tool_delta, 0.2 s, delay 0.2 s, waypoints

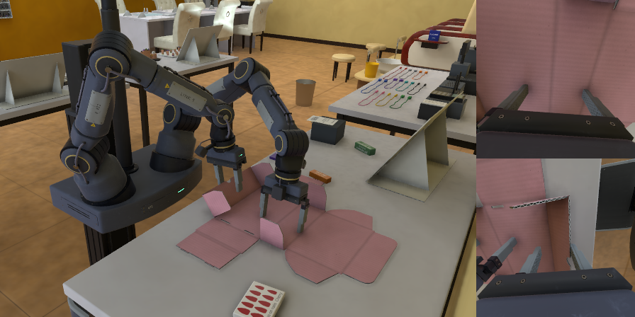R -7 567 1033, 15 99 0, -79 13 60, 57. L 137 613 923, -5 99 -9, 79 -1 -61, 109. Base. Camera 1409, 1 42 91, 100 -3 0

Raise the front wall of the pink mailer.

R502477507495498500469 L502499513497500500501 B500500500
